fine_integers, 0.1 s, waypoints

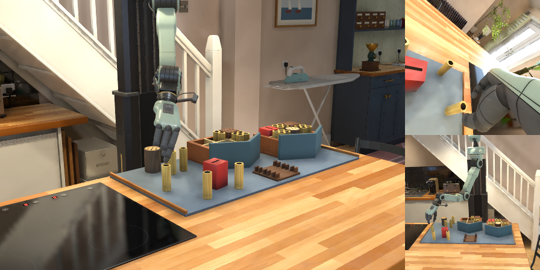R 604 -465 1060, -12 -17 -98, 81 -58 0, 27, tips 20 25 149, 20 88 150, 8 53 89, -13 48 79. Base. Camera 1713 -1405 1494, -69 68 -25, 71 71 0
60408,-46505,106046,27007,13873,-2801,2671,1952,2460,14856,1981,8815,15037,817,5267,8950,-1339,4827,7937,0,0,0

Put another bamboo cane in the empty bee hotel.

60463,-46532,105481,27033,13821,-2804,2207,1952,2711,14856,1981,8365,14987,814,5285,8958,-1337,4826,7947,-34,0,-1
